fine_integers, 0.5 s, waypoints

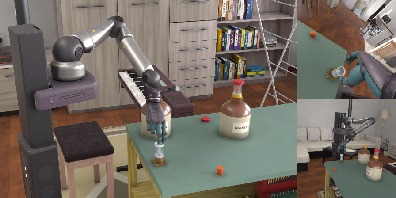R 334 -244 125, 0 0 -100, -37 -93 0, 52, tips 15 13 125, 24 81 125, 6 80 125, -10 40 66, -22 39 59. Base. Camera -495 -1529 927, 48 79 -38, 86 -52 0
33389,-24358,12482,-30829,5881,-26,5211,1469,1344,12452,2361,8065,12537,616,8045,12511,-991,4016,6623,-2163,3872,5939,0,0,0

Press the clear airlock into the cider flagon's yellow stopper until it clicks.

33253,-24453,9923,-30830,5915,-7,4513,1569,2044,12452,2361,7765,12537,616,7745,12511,-991,4016,6523,-2117,3885,5902,-10,12,0
